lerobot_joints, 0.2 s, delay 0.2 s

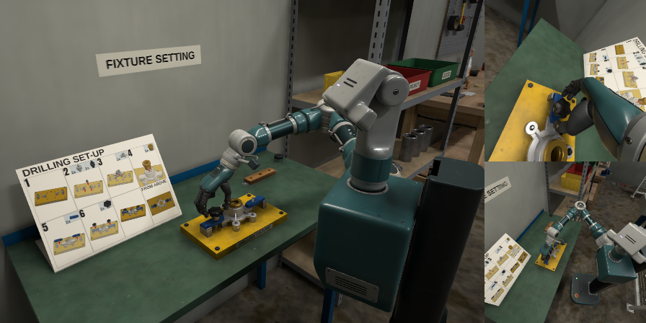R joints 111 53 -112 114 102 -44 -4, 492 -70 100, -1 0 -100, 49 87 -1, 55, tips 15 12 124, 24 81 125, 6 82 125, -10 40 65, -22 40 58. Torso joints 622. Base. Camera -58 656 678, 48 -77 -42, -85 -53 0
{"j1.pos": 111.0, "j2.pos": 52.5, "j3.pos": -111.6, "j4.pos": 114.0, "j5.pos": 101.9, "j6.pos": -44.1, "j7.pos": -3.6, "grip.pos": 57, "thumb_x.pos": 14.9, "thumb_y.pos": 11.7, "thumb_z.pos": 124.3, "index_x.pos": 24.0, "index_y.pos": 81.4, "index_z.pos": 125.2, "middle_x.pos": 5.8, "middle_y.pos": 82.1, "middle_z.pos": 125.4, "ring_x.pos": -9.9, "ring_y.pos": 40.2, "ring_z.pos": 64.7, "little_x.pos": -22.1, "little_y.pos": 39.9, "little_z.pos": 57.9, "t1.pos": 622.1, "forward.pos": 0.0, "left.pos": 0.0, "turn_left.pos": 0.0}

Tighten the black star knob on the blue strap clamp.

{"j1.pos": 91.6, "j2.pos": 46.1, "j3.pos": -88.3, "j4.pos": 96.1, "j5.pos": 122.5, "j6.pos": -72.0, "j7.pos": -59.2, "grip.pos": 58, "thumb_x.pos": 15.0, "thumb_y.pos": 11.8, "thumb_z.pos": 124.3, "index_x.pos": 24.0, "index_y.pos": 81.5, "index_z.pos": 125.2, "middle_x.pos": 5.8, "middle_y.pos": 82.8, "middle_z.pos": 124.7, "ring_x.pos": -9.9, "ring_y.pos": 40.2, "ring_z.pos": 65.4, "little_x.pos": -21.4, "little_y.pos": 38.6, "little_z.pos": 59.8, "t1.pos": 622.4, "forward.pos": 0.0, "left.pos": 0.1, "turn_left.pos": 0.0}
